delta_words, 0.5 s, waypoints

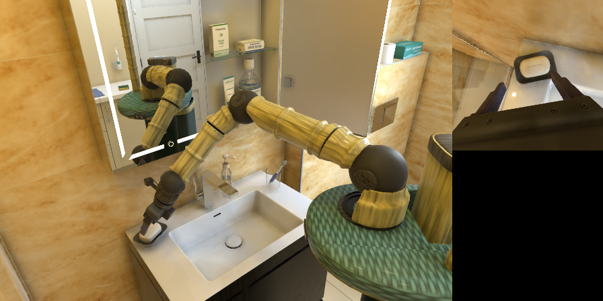R -286 704 837, -45 86 23, 46 0 89, 94. Camera 809, -2 46 89, 100 5 0

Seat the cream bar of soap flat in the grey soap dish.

R right 42 up 39 near 58 tipaway 0 open 16
